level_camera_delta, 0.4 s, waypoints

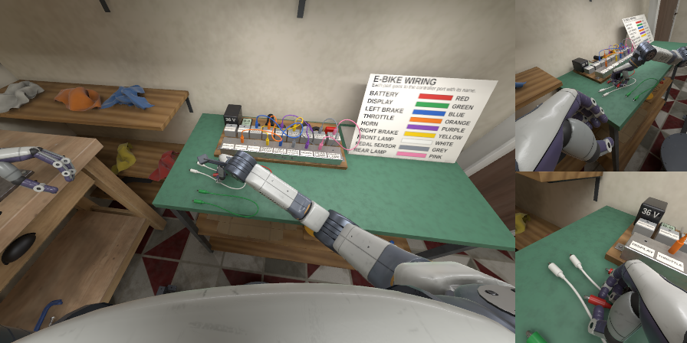R -154 541 403, -44 90 -4, -9 0 100, 5, tips 18 28 106, 19 54 109, 6 43 74, -10 40 66, -21 39 59. L -495 355 241, 50 84 -22, -61 15 -78, 24, tips 15 -28 124, 21 -66 125, 4 -66 125, -12 -67 122, -27 -69 109. Base. Camera 538, 0 79 61, 100 0 0

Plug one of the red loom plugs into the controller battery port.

R500502498500500500495t502522490i505481485m500500497r500500497l501501496 L500500500500500500499t500500500i500500499m500501500r500500500l500500500 B500500500
